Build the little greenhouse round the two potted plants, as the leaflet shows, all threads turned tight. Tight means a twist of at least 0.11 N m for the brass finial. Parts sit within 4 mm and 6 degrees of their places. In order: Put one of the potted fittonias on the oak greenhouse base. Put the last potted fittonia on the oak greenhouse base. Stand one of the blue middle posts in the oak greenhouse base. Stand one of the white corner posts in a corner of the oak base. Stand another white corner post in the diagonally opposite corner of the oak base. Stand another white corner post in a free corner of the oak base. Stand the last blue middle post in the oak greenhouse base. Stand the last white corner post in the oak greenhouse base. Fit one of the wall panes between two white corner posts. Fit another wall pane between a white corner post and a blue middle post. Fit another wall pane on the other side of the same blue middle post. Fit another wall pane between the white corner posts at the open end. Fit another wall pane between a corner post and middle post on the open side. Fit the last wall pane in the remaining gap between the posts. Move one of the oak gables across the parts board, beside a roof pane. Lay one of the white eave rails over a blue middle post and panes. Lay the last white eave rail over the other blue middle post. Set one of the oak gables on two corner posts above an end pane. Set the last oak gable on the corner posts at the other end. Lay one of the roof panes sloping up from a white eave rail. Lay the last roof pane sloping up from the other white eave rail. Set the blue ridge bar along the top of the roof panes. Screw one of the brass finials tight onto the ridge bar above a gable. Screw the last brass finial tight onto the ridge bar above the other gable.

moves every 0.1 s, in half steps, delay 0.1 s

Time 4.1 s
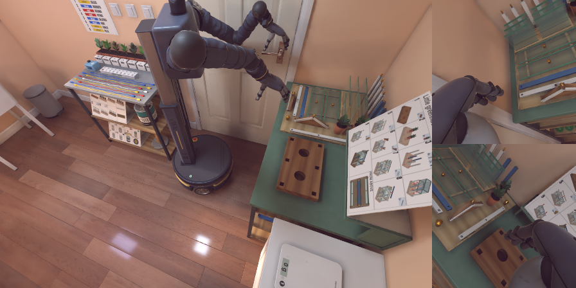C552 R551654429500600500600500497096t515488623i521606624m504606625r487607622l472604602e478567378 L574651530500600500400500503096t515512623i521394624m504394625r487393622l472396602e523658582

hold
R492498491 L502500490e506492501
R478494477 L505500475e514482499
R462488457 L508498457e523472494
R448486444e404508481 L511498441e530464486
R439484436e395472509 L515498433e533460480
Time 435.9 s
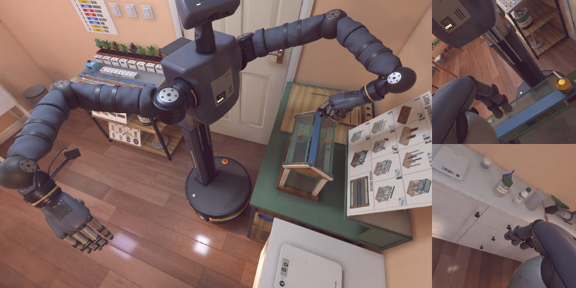C552 R406640292500600500577500436096t515488623i521606624m504606625r487607622l472604602e372598383 L602647390498600503594503466035t515478625i524428626m506428625r490460566l479461559e601589449

L539508538500464500500e514520558
L539508535499462498500e515524555
L542508532499462498500e509516552
L544508531500464500500e503510547
L544508531500464500500e505514540
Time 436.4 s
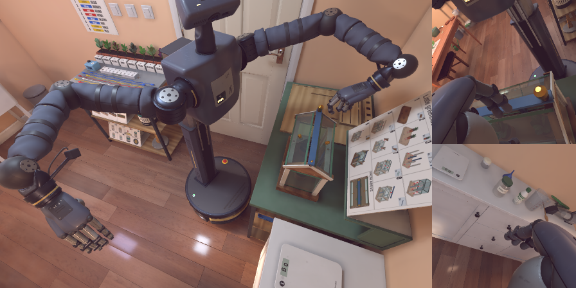C552 R406640292500600500577500436096t515488623i521606624m504606625r487607622l472604602e372598383 L613649400497600502600503501035t515478625i524428626m506428625r490460566l479461559e605594464

L543508527500462500500e504522543
L543508524499462498500e505520537
L545508523499462498500
L546508521499464498500
L547508519502464499500
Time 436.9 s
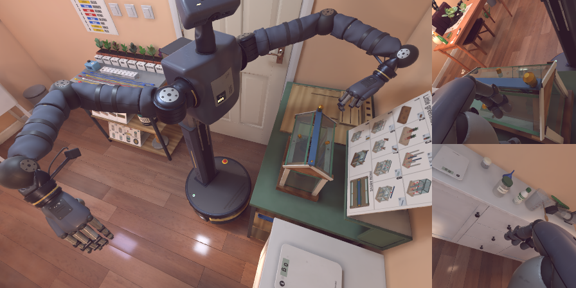C552 R407640292500600500577500436096t515488623i521606624m504606625r487607622l472604602e372598383 L625652407497600500593503536035t515478625i524428626m506428625r490460566l479461559e606598475

L547508516502462499500e501520523
L547508513500462500500e499518521
L547506513499464498500
L549506512500464497500
L547508510499462498500
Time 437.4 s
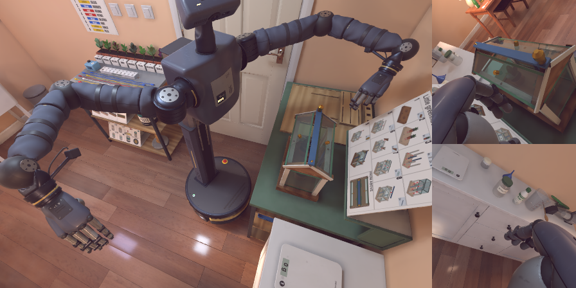C552 R407640292500600500577500436096t515488623i521606624m504606625r487607622l472604602e372598383 L638654411497600500576502565035t515478625i524428626m506428625r490460566l479461559e606602480

L549508509500462500500
L549510509502462499500
L548514507502464499500
L546520509499464498500
L543524508499462498500
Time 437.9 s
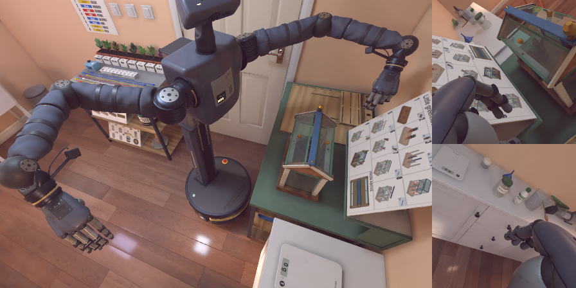C552 R407640292500600500577500436096t515488623i521606624m504606625r487607622l472604602e372598383 L651656413498600500549501587035t515478625i524428626m506428625r490460566l479461559e606604482

L539532507500462497500
L536538506502462499500
L531542506500462500500
L528546505499464498500
L524550504500464497500
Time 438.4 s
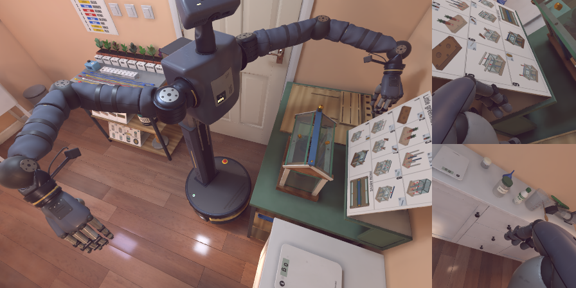C552 R406640292500600500577500436096t515488623i521606624m504606625r487607622l472604602e372598383 L661664415499600499518501598035t515478625i524428626m506428625r490460566l479461559e606608484

L519554505502462499500
L515556503500462500500
L515558503499464498500
L513562503500464497500e498506507
L511564501502462499500
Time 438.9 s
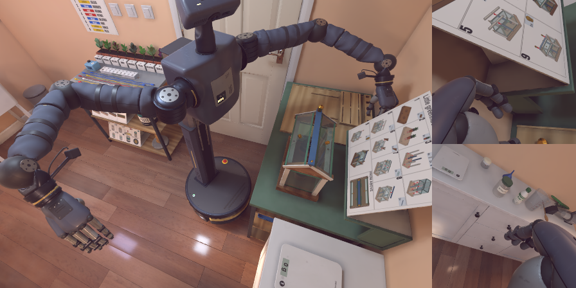C552 R406640292500600500577500436096t515488623i521606624m504606625r487607622l472604602e372598383 L667680416499600499481501598035t515478625i524428626m506428625r490460566l479461559e606613488

L508566501500462500500
L506572501500464500500
Re500500500 L504576502502464499500e502522490
L503576500502466499500e503526485
L502564499499476498500
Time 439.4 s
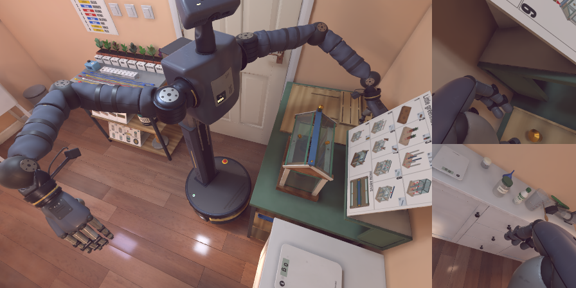C552 R406640292500600500577500436096t515488623i521606624m504606625r487607622l472604602e372598383 L669697416499600500451500587035t515478625i524428626m506428625r490460566l479461559e606616486

L502546499499488498500
L500524500
hold
hold
hold
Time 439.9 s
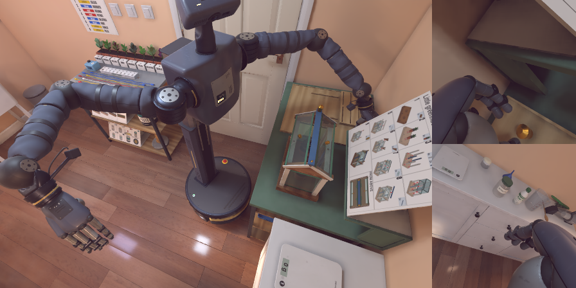C552 R407640292500600500577500436096t515488623i521606624m504606625r487607622l472604602e372598383 L669709416500600500439500579035t515478625i524428626m506428625r490460566l479461559e607620483

Le500504503
Le496514511
Le496524514
Le496520511
Le498516507
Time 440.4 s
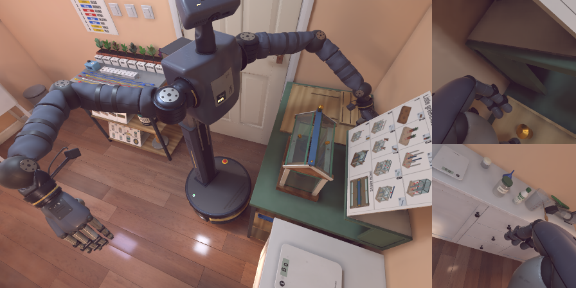C552 R407640292500600500577500436096t515488623i521606624m504606625r487607622l472604602e372598383 L669709416500600500439500579035t515478625i524428626m506428625r490460566l479461559e606623485

hold
L500500500
hold
hold
L500516500
L500532500
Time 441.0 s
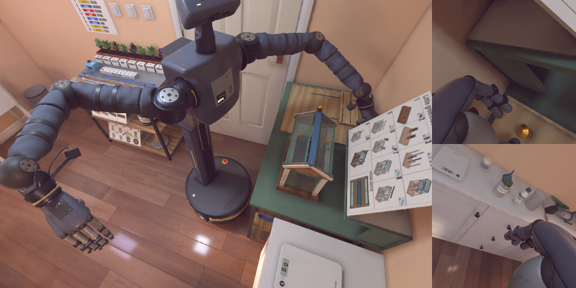C552 R407640292500600500577500436096t515488623i521606624m504606625r487607622l472604602e372598383 L669709416500600500439500579035t515478625i524428626m506428625r490460566l479461559e606625486

L499542498
L500544497500498500500
L500540497
L500532500
L500518500
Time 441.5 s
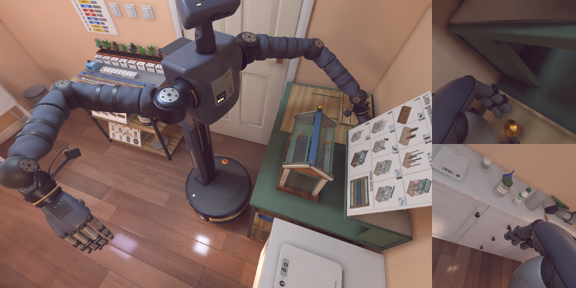C552 R407640292500600500577500436096t515488623i521606624m504606625r487607622l472604602e372598383 L669720416500600500438500579035t515478625i524428626m506428625r490460566l479461559e605632483

hold
hold
Lt500495500i500506500m500504500
Lt500494500m500505500
Li500507500
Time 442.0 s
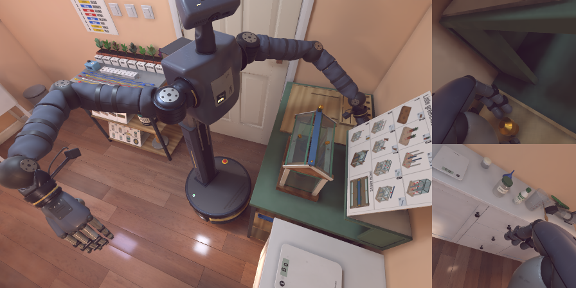C552 R407640292500600500577500436096t515488623i521606624m504606625r487607622l472604602e372598383 L669722416500600500438500579030t515476625i524431626m506430625r490460566l479461559e605633482

Lt500495500i500507500m500505500
Lt499496500i500507500m500505500
Lt499496500i500507500m500505500
Lt500501500i500502499m500505500
Lm500505500
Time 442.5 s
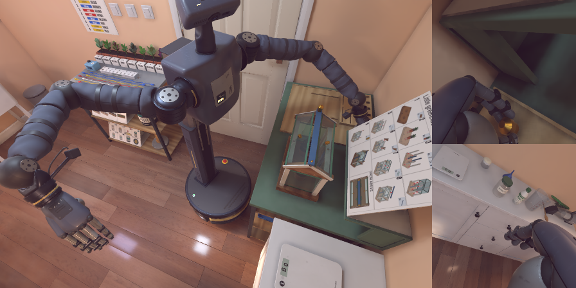C552 R406640292500600500577500436096t515488623i521606624m504606625r487607622l472604602e372598383 L669722416500600500438500579018t514471625i524439626m506437625r490460566l479461559e605633482

Lt501497499i499503499m501500500
Lt501490498i499506499m500501499
Lt501485496i499508498m500502498r500500497l500500497
Lm500504498
Lt501488497r500500497l501500497
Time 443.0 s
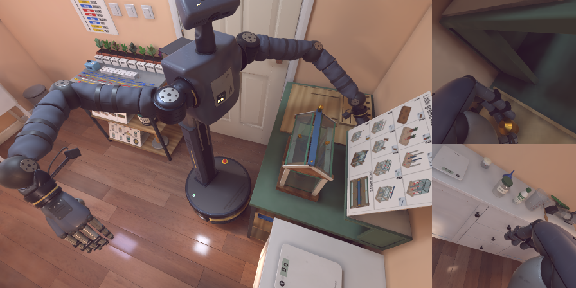C552 R406640292500600500577500436096t515488623i521606624m504606625r487607622l472604602e372598383 L669722416500600500438500579015t514470624i524441626m506438625r490460564l479461558e605633482

L500492500m500505498r500500497l501499498
L500484500t502488497l501499498
L500482500m499505498r500500497l500500498
L498484501t503487497r500499497l500500498
L498490501i498508498l500500498
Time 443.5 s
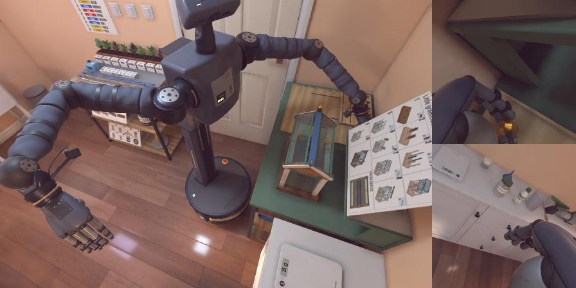C552 R407640292500600500577500436096t515488623i521606624m504606625r487607622l472604602e372598383 L669719416500600500438500579015t514470624i525441626m506438625r490460560l479460554e605632483

Lr500499497l500499498
Lt502487496m500505498l500499498
Li498509497r500499498
Lt502486496m500506498l500499499
Lr500499499
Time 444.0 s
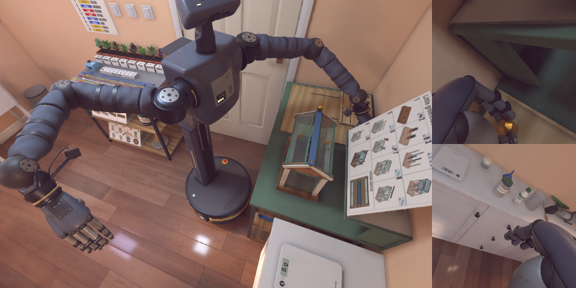C552 R407640292500600500577500436096t515488623i521606624m504606625r487607622l472604602e372598383 L669718416500600500438500579015t514469624i524440626m506439625r490458556l478459551e605631484

Li498509497r499499499e497514505
Lt503485496e493524511
Lm500506497e492524512
L500500500
hold
